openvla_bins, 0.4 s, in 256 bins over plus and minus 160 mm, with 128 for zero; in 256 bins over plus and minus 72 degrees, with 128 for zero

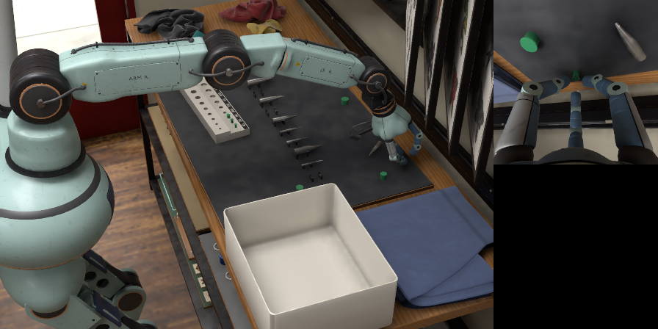R 388 -26 1796, 44 69 58, 37 -73 58, 23, tips 0 -19 147, 17 10 147, -16 10 147. Base. Camera 1151, -3 -78 -62

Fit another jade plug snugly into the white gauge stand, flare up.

129 134 133 128 128 128 42 128 128 128 128 128 128 128 128 128 128 128 128
